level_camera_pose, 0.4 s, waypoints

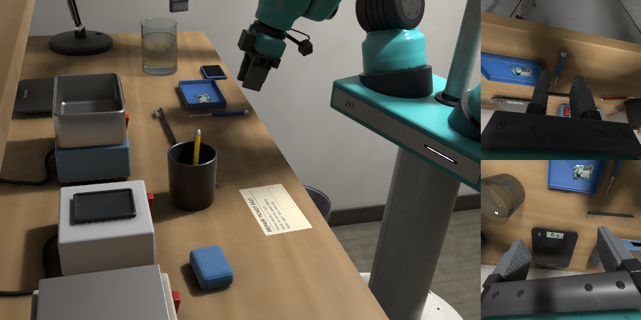R -136 295 1151, 0 100 0, 54 0 -84, 94. L 41 431 1069, -30 95 -9, 26 -1 -97, 30. Camera 1358, 3 50 86, 100 -5 0
R466574538500600500554500416094 L510608517470595491526499403030

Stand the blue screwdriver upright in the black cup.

L509609517466593491526500403030
